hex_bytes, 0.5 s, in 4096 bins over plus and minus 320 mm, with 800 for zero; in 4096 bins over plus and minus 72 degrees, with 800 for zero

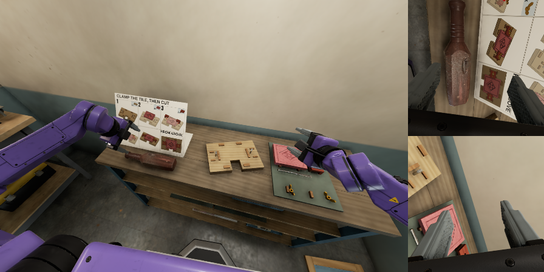R 345 381 333, 0 47 88, 22 -86 46, 67. L -320 444 390, 4 92 39, 33 -38 87, 94. Base. Camera 649, 0 73 68, 100 0 0

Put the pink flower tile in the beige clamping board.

62065492F70E72E776499800800800800800800000800800800
